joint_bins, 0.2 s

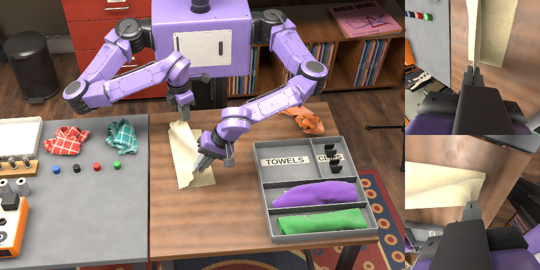R joints 71 39 118 131 -39 -136 -155, 328 -77 90, 0 9 -100, -91 -41 -4, 2. L joints 87 20 99 78 -52 -86 -102, 548 -45 90, 0 -50 -87, 4 87 -50, 6. Torso joints 617. Base. Camera 1461 -80 1177, -69 4 -72, 8 100 -2

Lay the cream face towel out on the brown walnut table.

124 119 122 125 121 124 122 8 122 135 129 133 125 135 120 13 128 128 128 128
